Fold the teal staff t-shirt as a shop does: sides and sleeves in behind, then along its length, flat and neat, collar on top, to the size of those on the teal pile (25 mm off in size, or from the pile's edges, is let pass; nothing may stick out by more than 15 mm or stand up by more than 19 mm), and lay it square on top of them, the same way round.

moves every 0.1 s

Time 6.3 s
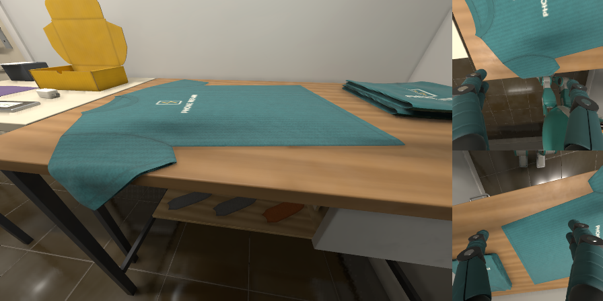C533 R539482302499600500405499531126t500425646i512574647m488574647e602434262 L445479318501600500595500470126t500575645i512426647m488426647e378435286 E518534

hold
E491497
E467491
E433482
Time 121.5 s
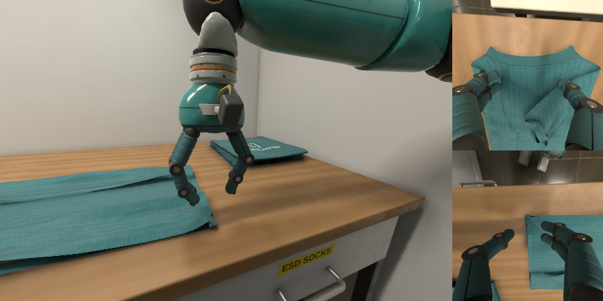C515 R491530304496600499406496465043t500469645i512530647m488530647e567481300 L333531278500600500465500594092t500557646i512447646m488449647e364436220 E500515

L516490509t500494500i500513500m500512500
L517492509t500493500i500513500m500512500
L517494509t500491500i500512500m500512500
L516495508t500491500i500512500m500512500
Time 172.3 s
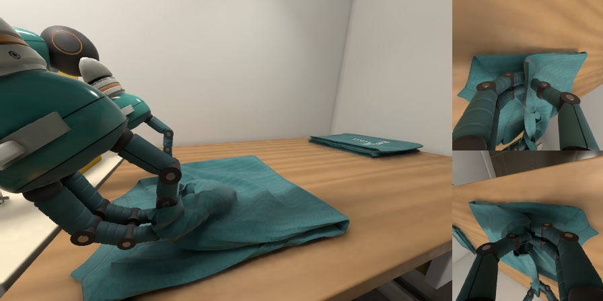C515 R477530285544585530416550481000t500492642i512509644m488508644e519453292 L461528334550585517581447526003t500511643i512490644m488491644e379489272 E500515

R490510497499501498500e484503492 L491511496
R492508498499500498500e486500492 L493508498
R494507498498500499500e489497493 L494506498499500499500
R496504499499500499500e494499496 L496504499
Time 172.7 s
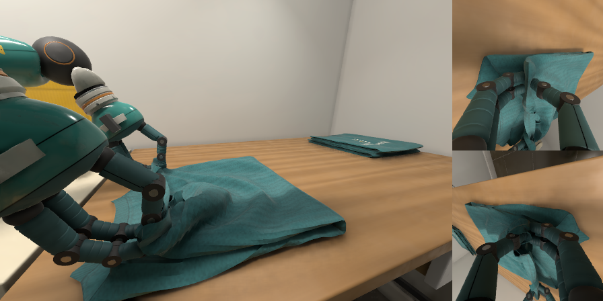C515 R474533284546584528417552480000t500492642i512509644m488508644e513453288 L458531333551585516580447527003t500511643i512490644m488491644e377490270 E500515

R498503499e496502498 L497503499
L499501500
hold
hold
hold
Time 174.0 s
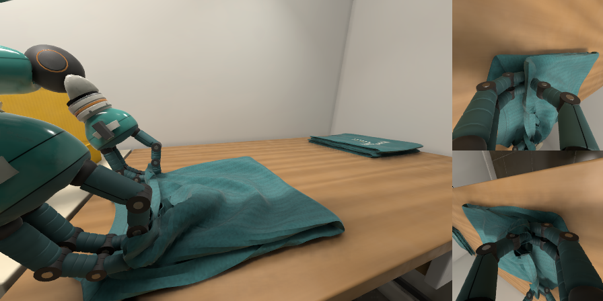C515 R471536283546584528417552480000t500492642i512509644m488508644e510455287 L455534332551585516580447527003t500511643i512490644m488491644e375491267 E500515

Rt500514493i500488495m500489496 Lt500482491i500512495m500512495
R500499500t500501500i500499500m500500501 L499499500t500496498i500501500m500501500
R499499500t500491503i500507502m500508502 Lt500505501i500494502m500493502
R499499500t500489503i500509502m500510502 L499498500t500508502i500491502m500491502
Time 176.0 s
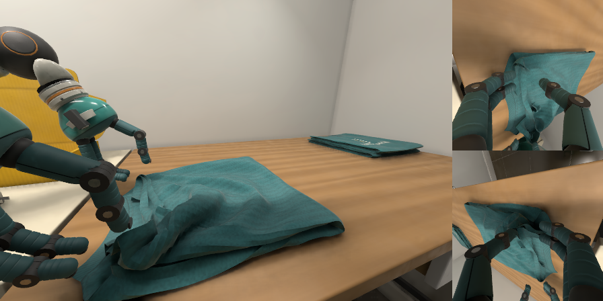C515 R463530280546584528417552480037t500472646i512527647m488527647e504454282 L446529329551585516580447527037t500528646i512473647m488473647e370486262 E500515

R487494496 L487494495
R487494496 L487494496
R488494496 L489494496
R490495497 L490495497
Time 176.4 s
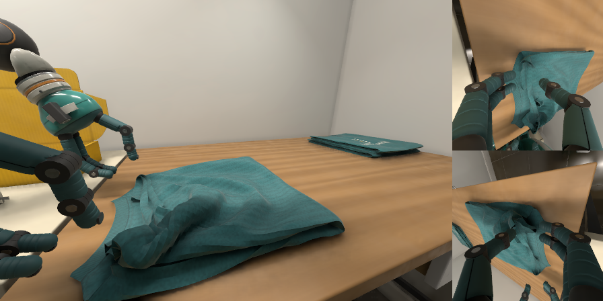C515 R457527278546584528417552480037t500472646i512527647m488527647e500454279 L441526327551585517580447527037t500528646i512473647m488473647e367483258 E500515

R493497498e492495492 L493497498
R495498499e495492493 L495498499
hold
R499500499
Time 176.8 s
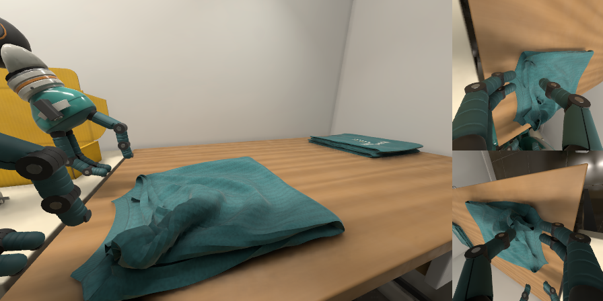C515 R456527278546584528417552480037t500472646i512527647m488527647e498452276 L439525327551585517580447527037t500528646i512473647m488473647e366481256 E500515

hold
hold
R501498501499500501500 L501499501500500502500t500501500i500499500m500499500
R503497502498500503500t500499500 L503498502499500504500t500503500i500497500m500497500
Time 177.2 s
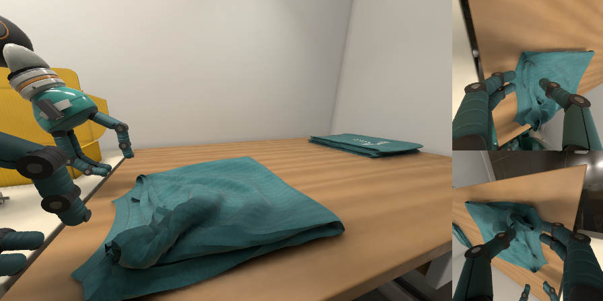C515 R456526278545585528417551480037t500472646i512527647m488527647e498452276 L440525327549586516581448527038t500528646i512473647m488473647e367481257 E500515

R506494503497500505500 L507496504498500506500
R508492504496499507500i500501500m500501500 L509495507497500508500t500503500i500497500m500497500
R509491505495499509500 L511495508496500511500t500504500i500496500m500496500
R511490506494499510500 L513495509496500512500
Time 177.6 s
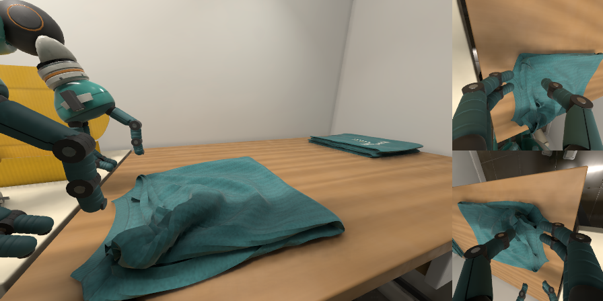C515 R459523280535591522412540476039t500471646i512527647m488528647e507449283 L443523330537592512587461529046t500532646i512469647m488469647e372481266 E500515

R512490507494499511500 L514495509497500512500t500505500i500495500m500495500
R512492506494500511500t500499500i500501500m500501500 L514496509497500512500t500503500i500497500
R512494506495505510500 L514497509497500511500t500505500i500495500m500495500
R513495507496511510500i500501500m500501500 L514498509497500510500
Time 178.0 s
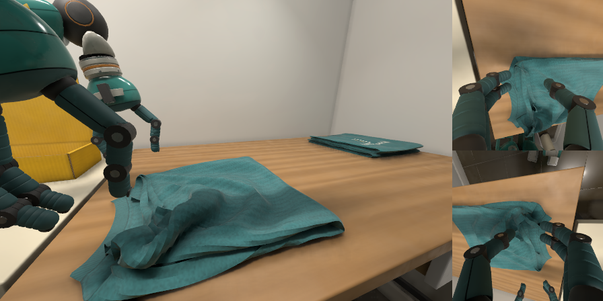C515 R464520282520597514405523477040t500471646i512528647m488528647e521447291 L449522334521598507593478531055t500537646i512465647m488464647e382480278 E500515

R514497507496515509500t500499500e531497512 L513500508497500509500t500505500i500495500m500495500
R514498506495515509500t500499500i500501500m500501500 L514502508497500509500
R513499506496514509500 L514503508497500508500t500504500i500496500m500496500
R513499506496513509500t500499500i500501500m500501500 L513502507498500507500t500503500i500496500m500496500
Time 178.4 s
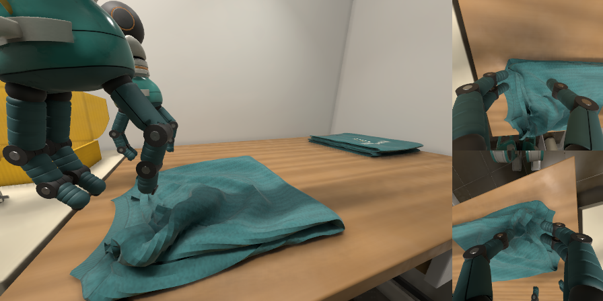C515 R469518285508600504400508498042t500470646i512529647m488529647e535446297 L455522337509600502595491531063t500541646i512460647m488460647e393479287 E500515

R512500505497512507500i500501500 L511503506498500507500t500503500
R510500504497510506500 L509502505499500506500t500503500i500497500
R506500503498506504500 L506502503499500504500
R504501502499504502500 L504502502499500502500m500499500
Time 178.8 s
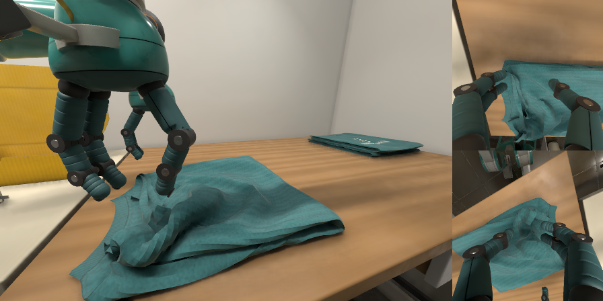C515 R473518286501600500401501510043t500469646i512530647m488529647e545448299 L458523339501600500595499531069t500544646i512457647m488458647e400478291 E500515

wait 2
R500500500
hold
Rt500499500i500501500m500501500 Lt500499500
R502500502500499501500 L501500500
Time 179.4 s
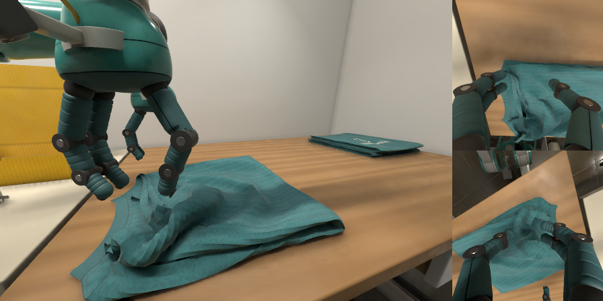C515 R473519287500600500401500512043t500469646i512530647m488530647e546448299 L458523339501600500595500531069t500544646i512457647m488458647e401478292 E500515

R504500504500497501500t500496500i500504500m500504500 L502500500t500500499
R507501507500495500500 L503500500500500501500t500496500i500503500m500503500
R510502510500493500500 L504501499t500497500
R512503512500491501500t500495500i500505500m500505500 L505502499t500495500i500504500m500504500
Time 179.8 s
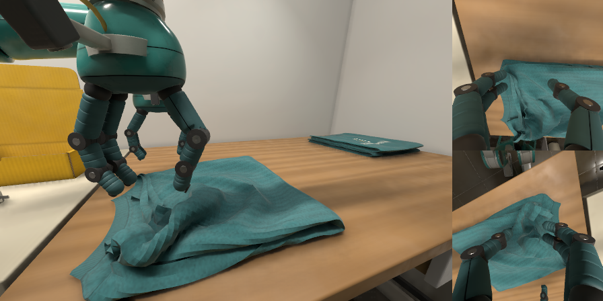C515 R476519290500600500400500504050t500466646i512533647m488533647e550449300 L460523339500600499595500531065t500541645i512459647m488459647e402478293 E500515

R513504512500489501500t500496500i500504500m500504500 L506502499t500489499i500509499m500508499
R512506512500489501500t500494500i500507500m500507500 L506503499500500501500t500498500i500502500m500502500
R511508511499489501500t500497500i500503500m500504500 L505504499t500492499i500506499m500506499
R510509509499489501500t500493500i500507500m500507500 L504505500t500502500i500501500m500501500
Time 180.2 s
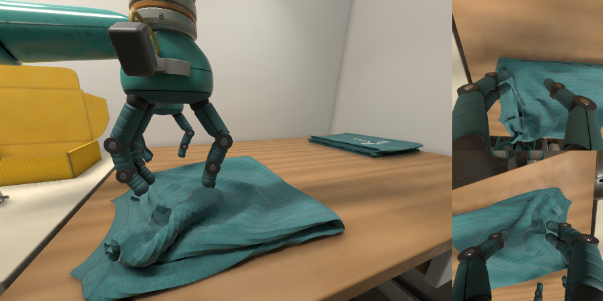C515 R481522295498600499401498488061t500461646i512539647m488539647e557452301 L462525338499600499595501531054t500535645i512464646m488464647e404479293 E500515

R509510508500489500500t500496500i500503500m500503500 L504506500t500499500i500503500m500503500
R507510506500489500500t500492500i500508500m500508500e507504500 L503506500499500501500t500498500i500502500m500502500
R506511505500490501500t500496500i500504500m500504500e507504500 L503507500t500500501i500500501m500500501
R505513503500493501500t500495500i500506500m500506500 L503508500t500497500i500502500m500502500
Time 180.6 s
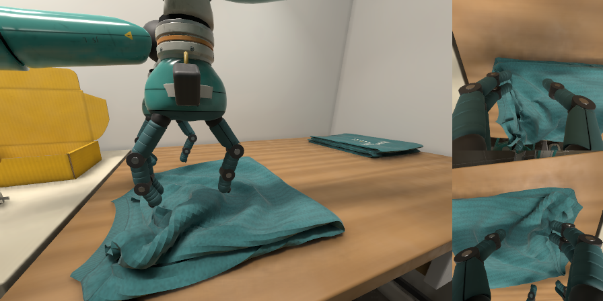C515 R485526298497600499404497472074t500454646i512545647m488545647e560455301 L464528338498600499595502531049t500533645i512467646m488466646e406480294 E500515

R504515501500496500500m500503500 L502512500t500501500i500501500m500501500
R502515501 L502512501i500501500m500501500
R501517500 L501514501
R501516500 L501513500
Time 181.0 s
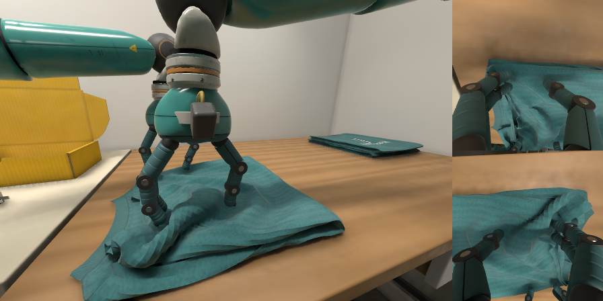C515 R486533298497600499405497468079t500451646i512548647m488547647e561459301 L464533339498600499595503531050t500534645i512467646m488467647e407482294 E500515

R501514500 L501512500
R500512500 L500510500
R500511501 L500509500
R500509500 L500507500
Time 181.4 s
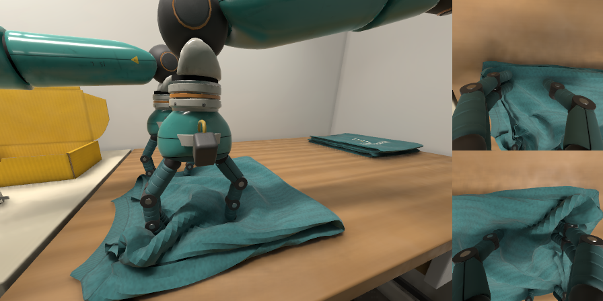C515 R486539298497600499405497468079t500451646i512548647m488547647e561462302 L464538339498600499595502531050t500534645i512467647m488467647e407485293 E500515

R500507500 L500506500
R500505500 L500505500t500500501
R500504500
Rt500499500 L499504499
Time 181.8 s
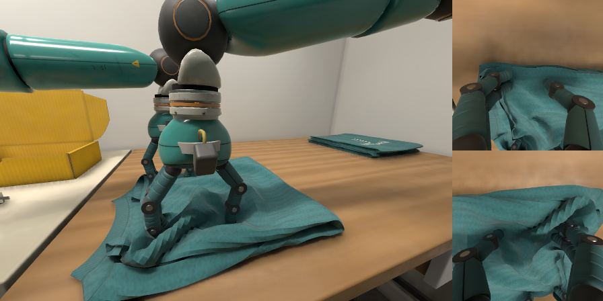C515 R486540298497600499405497468079t500451646i512548647m488547647e561463302 L465539339498600499595502531049t500534646i512467646m488467647e407485293 E500515

Rm500501500
Lt500501500i500499500
hold
hold
Rm500502500
hold
hold
Li500499501
hold
Lt500501501
hold
Ri500501500m500502499 Lm500499500
hold
Rt500501500
Rm500502500
Lt500501500
Li500498500
Rt500499500
Rm500501501
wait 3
Rm500501500
Rt500500501
hold
hold
Rm500501500
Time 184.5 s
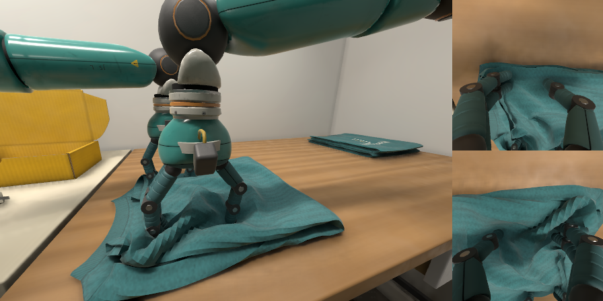C515 R486540298497600499405497468080t500451646i512548646m488548647e561463302 L464539339498600499595502531050t500534645i512467646m488467646e407485293 E500515

hold
hold
Li500499500
Lm500500499
hold
Rt500500499
Lm500500501
hold
hold
hold
Rt500500501
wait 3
L500504500
Rm500500499 Lt500501500i500498501
hold
hold
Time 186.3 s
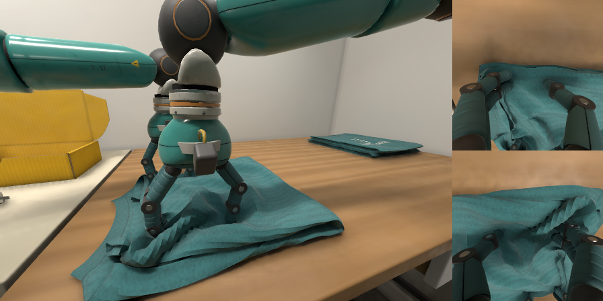C515 R486540298497600499405497468080t500451645i512548647m488548647e561463302 L465539339498600499595502531050t500534645i512467647m488467647e407485293 E500515

hold
Ri500500501m500500501
Lt500502501i500499500m500499500
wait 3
Rm500501500
hold
Ri500501499
hold
Rt500501500
Rt500499500i500503500m500503500 Lt500504500i500497500m500498500
R499503500t500498500i500504500 L498503499t500505500
R498503500t500495500i500506500m500506500 L497503499t500507500i500494500m500495500
R497503499i500506500m500506500 L497503499t500507501m500495500
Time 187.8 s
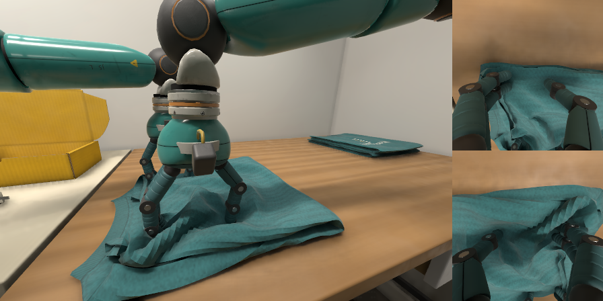C515 R486540298497600499405497468083t500449645i512550646m488549647e560464302 L464539339498600499595502531054t500536645i512465646m488466647e406485293 E500515

R497502499t500493501i500507500m500508500 L497503499t500508501i500492501m500493500
Ri500507500m500507500 L498502499t500508500i500493500m500493500
R498502500t500493500i500508500m500508499 L498502499t500509500i500491500m500492500
R498502500i500506500 L498503499t500508500m500493500
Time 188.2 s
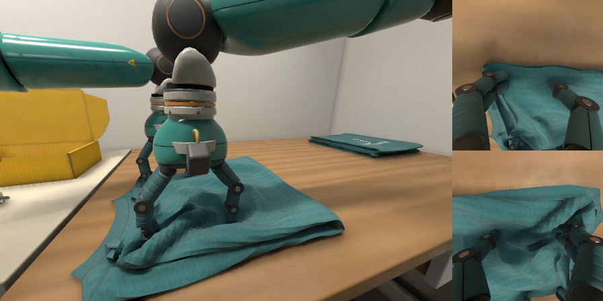C515 R485540298497600499405497468095t500444646i512557647m488557647e559464302 L463538338498600499595502531065t500542645i512459647m488459646e405485293 E500515

R498503500t500492499i500506499m500506499 L498502499t500509500i500492500m500493500
R498502500t500493499 L498502499t500508500
R499502499t500492499i500506500m500505500 L498502500t500510500i500494500m500494500
R499502499t500493499 L498502500m500497500
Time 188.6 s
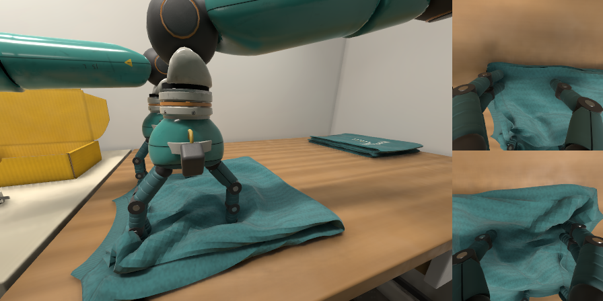C515 R484540297497600499405497468107t500439645i512562646m488562646e558464302 L462538338498600499595502531078t500547645i512452647m488452646e404485292 E500515

R498502500t500492499i500505500m500501501 L498502499t500509500i500495500m500499500
R498502500t500494499m500498501 L498502499t500505500
R499502500t500493499i500503500m500500501 L498502500
R499501500t500495499 L499502500t500500499i500500499
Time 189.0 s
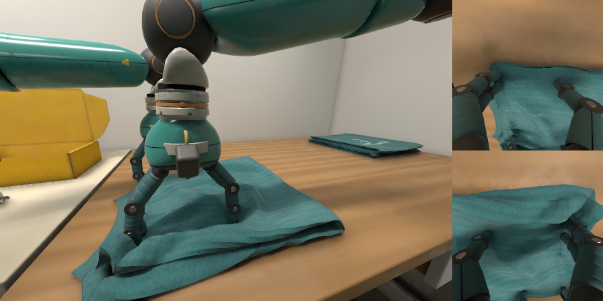C515 R483540297497600499405497468115t500433645i512566646m488563647e557464302 L461539338498600499595502531085t500552646i512448647m488451646e403485292 E500515

R498501500t500494499i500504500m500503500 L498502499t500500499i500501500m500498500
R498501499t500496500m500503500 Lt500499500
R498501499t500496499i500504499m500505499 L497501499t500502500i500498500m500496500
R498501500t500498500m500503500 L497501499t500502501
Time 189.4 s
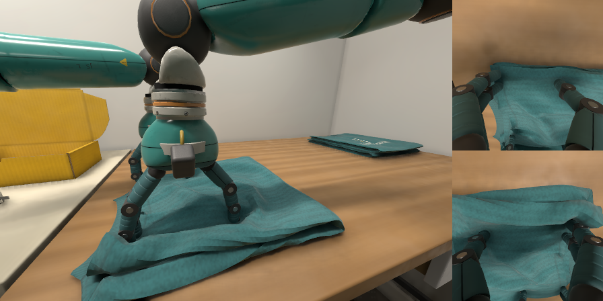C515 R482540297497600499405497468123t500428644i512569646m488567647e556464302 L460539337498600499595502531086t500553645i512449646m488450647e403485291 E500515

R498501500t500497500i500505500m500504500 L497502499t500504501i500495500m500495500
R498501499t500499501i500504500m500502500 L497501500
R498501499t500499501i500505500m500503500 L497501500t500504500i500496500m500495500
R498501500t500501501 L497502499t500503500
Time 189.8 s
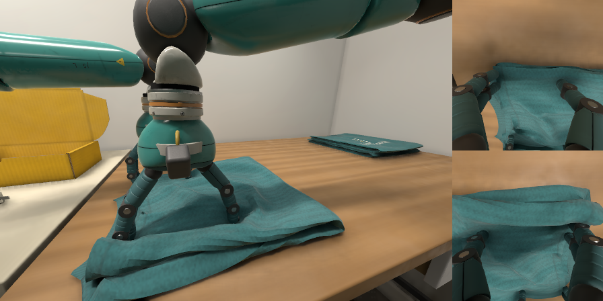C515 R481540296497600499405497468126t500425644i512574646m488570647e555464302 L459539337498600499595502531095t500558646i512445647m488445647e402485291 E500515

R498501500t500502501i500502500
Rt500503502i500499500 L499501500
Rt500504502
Ri500498500
Ri500498500
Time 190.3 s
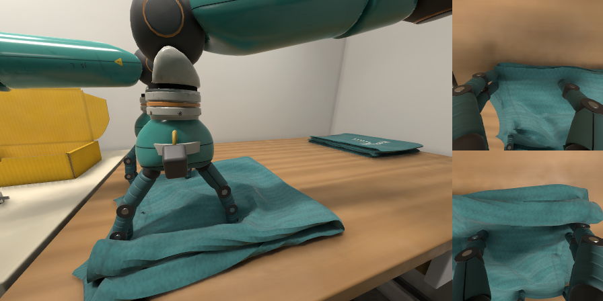C515 R481540296498600499405497469126t500425645i512573646m488572647e555464302 L459539337498600499595502531099t500560645i512444646m488443647e401485291 E500515

Rt500504502 Lt500499500
Ri500498501
Rt500505502 Lt500498500
Ri500498501
hold
Rt500504501i500498500
Lt500498501
Ri500498500
Lt500497501
hold
R499500499 L499500500
R499497499m500499500 L499498500t500497500m500501500
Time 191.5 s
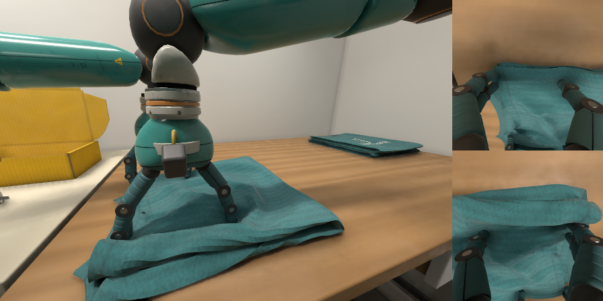C515 R480540296498600499405498468126t500427646i512571646m488572647e555464302 L459538337499600499595502531098t500559646i512444646m488443647e401485291 E500515

R499493500t500503500 L499493500t500496500
R500489500m500498500e501491499 L500489500i500501500
R500486500t500502501i500497501m500498501e502488499 L500487500t500499500
R500485500t500506502i500493502m500494502 L501487500m500501500
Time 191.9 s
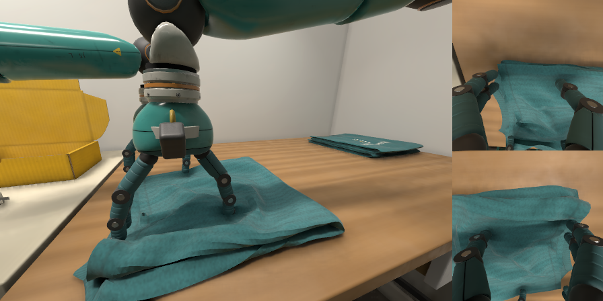C515 R480535296497600499405497468123t500430646i512570647m488570647e555461302 L459534337498600499595502531094t500556646i512444646m488444647e401483291 E500515

R500486499t500514504i500487503m500489503 L504489501
R500486498t500498499i500501499m500501499 L510488504i500501500m500502500
R501487495t500499497i500499498m500500498 L518490507t500498500i500503500m500503500
R501487491500500499500t500498497i500499498m500500498 L524491510501500499500t500500499i500502500m500501500
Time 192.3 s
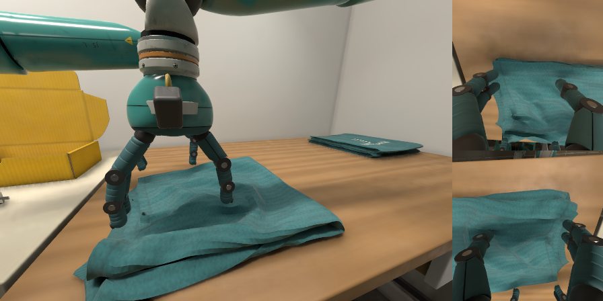C515 R481529295497600499405497468114t500434646i512564647m488566647e556457301 L464529339498600499595502531092t500555646i512446646m488446646e406481293 E500515

R501489487t500506499i500499499 L530493512t500498500i500503500m500502500
R500490484501500499500t500509501i500493501m500493501 L535494514t500499500i500501500m500501500
R501492484501500499500t500503500i500496500m500496500 L536495515
R501494485500500499500t500503500i500496500m500490500 L534496514
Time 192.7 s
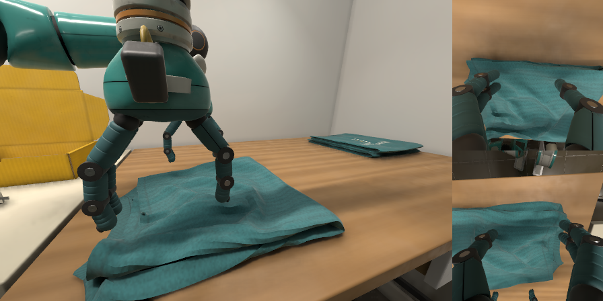C515 R481525288499600500405499469101t500441646i512559647m488560647e555454301 L479526345499600499595501531090t500554646i512447646m488447646e420478298 E500515

R501496488t500505499i500497499m500497499 L526498510
R500498491t500501499i500496499m500497499 L517499507
R500499496t500501500i500496500m500497500 L509500504
Rt500501500i500497500m500497500
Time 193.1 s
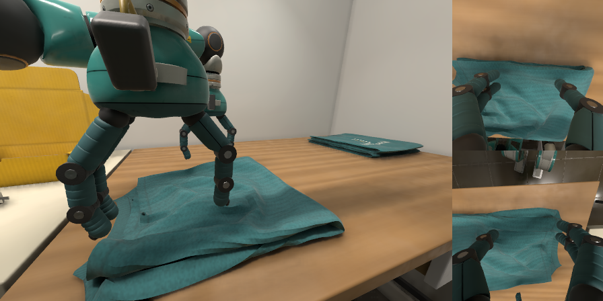C515 R481524285499600500405499468095t500443646i512554646m488555647e554453301 L486526348499600499595501531090t500554646i512447646m488447646e429477300 E500515

R500500500t500503500
Rt500506500i500494500m500495500
Rt500501500i500501500m500501500 Lt500501500i500499500m500499500
Ri500501500m500501500 L498501499
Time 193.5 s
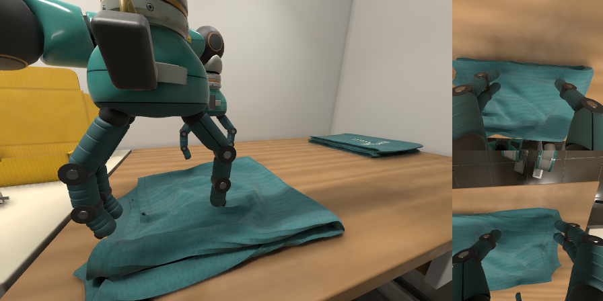C515 R481524285499600499405499468088t500446646i512552647m488552647e554453301 L486526348499600499595501531091t500554646i512447646m488446646e429477300 E500515

R501501500t500497500i500503500m500503500 L496501499500499499500t500502500i500498500
R502501500t500496500i500504500m500503500 L492501498t500503500i500497500m500497500
R503502500t500498500i500502500m500502500 L488502497500499500500t500501500i500499500m500499500
R504503500t500495500i500505500m500505500 L485503496t500505500i500495500m500495500
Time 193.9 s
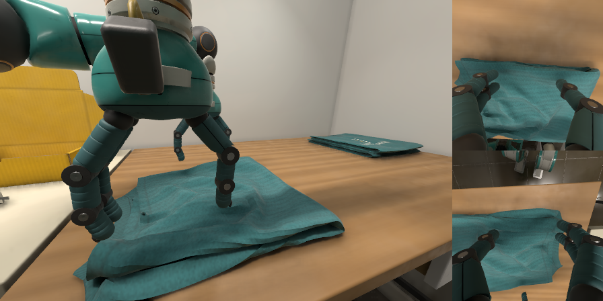C515 R482525285499600499405499468095t500443646i512555647m488555647e555453301 L482527347500600500595501533094t500556646i512445646m488445647e425478300 E500515

R504503500t500499500i500501500m500501500 L484504495500499500500t500501500i500499500m500499500
R504503500t500494500i500506500m500506500 L484504495t500506500i500493500m500494500
R504504500500501500500t500499500i500501500m500501500 L484503495500499500500t500502500i500499500m500499500
R503504500t500493500i500508500m500508500 L486504495499498500500t500508500i500493500m500492500
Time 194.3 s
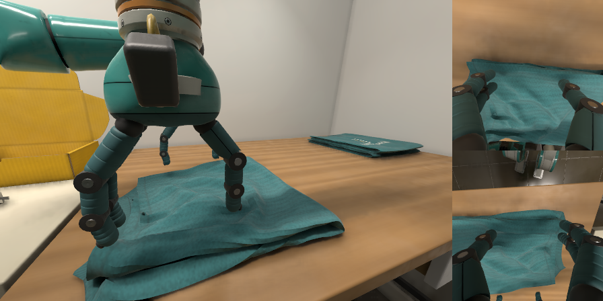C515 R484526285499600499405499469103t500439646i512559647m488559647e556454301 L475528344500600500594500534103t500561646i512440647m488441647e418479298 E500515

R503504500t500498500i500501500m500501500 L487504496t500503500i500499500m500499500
R503505500t500492500i500508500m500508500 L488504497500499500500t500507500i500492500m500492500
R503505500t500497500i500501500m500501500 L489504497500499500500t500502500i500499500m500499500
R502504500t500492500i500509500m500509500 L491504498500498500500t500507500i500492500m500492500
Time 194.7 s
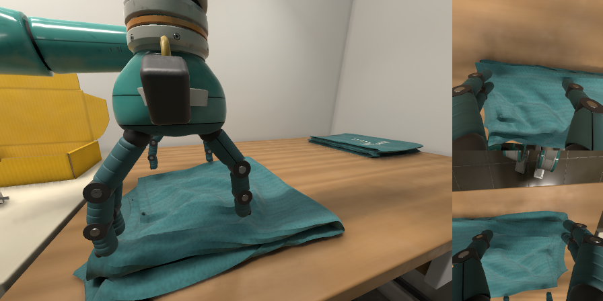C515 R485528285499600499405499469116t500432646i512565647m488565647e558455301 L470530343500600499593501536115t500567646i512435647m488435647e413480296 E500515

R502504501t500497500i500501500m500501500e501499500 L493504498t500503500i500499500m500499500
R501505501500501499500t500493500i500508500m500508500 L495504498500499500500t500507500i500492500m500492500
R501505500 L496504499
R500507500 L498505500500499500500
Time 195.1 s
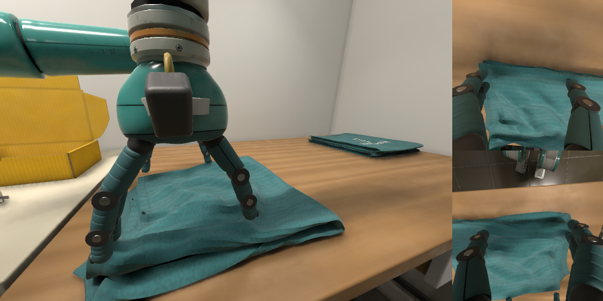C515 R485530285500600499405500470126t500425646i512574647m488574647e557455301 L468531342500600500593500538126t500575646i512427646m488427647e410481295 E500515

R500511500 L500509500
R500514500 L500511500
R500516500 L500511500
R500516500 L500511500
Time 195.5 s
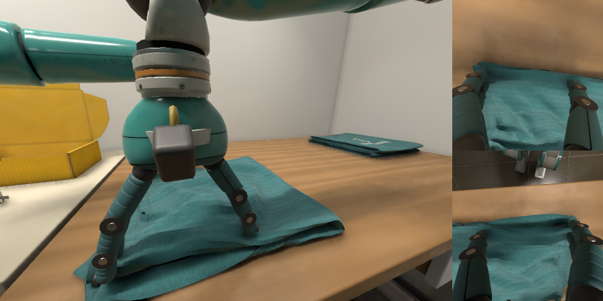C515 R485536285500600499405500470126t500424646i512574647m488574647e557459302 L468536342500600499592500538126t500575646i512426647m488426647e410483295 E500515

R500515500 L500511500
R500512500 L500509500
R500509500 L500507500
R500506500
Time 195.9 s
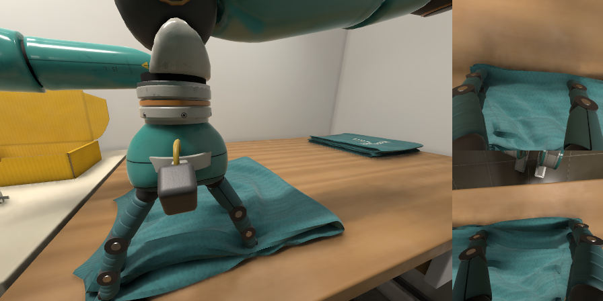C515 R485540285499600499405499470126t500424646i512574647m488575647e556462302 L468539343500600500592500538126t500576645i512426647m488426647e410485295 E500515

R500504500500500500500t500501500m500499500 L499503499
hold
Rt500502500 Lt500499500
R501500500m500499500 L500500500
